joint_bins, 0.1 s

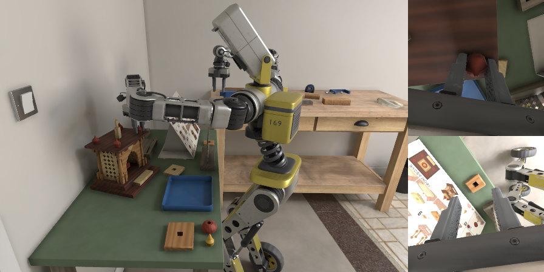R joints 143 62 -123 111 -63 96 127, 370 -294 308, 0 0 -100, -99 -12 0, 42. L joints 101 44 -94 88 -82 94 -145, 495 229 218, 0 0 -100, -15 -99 0, 26. Torso joints 366. Base. Camera -297 997 633, 47 -79 -39, -86 -51 0

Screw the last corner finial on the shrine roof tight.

128 128 128 128 128 128 128 98 128 128 128 128 128 128 128 44 128 128 128 128
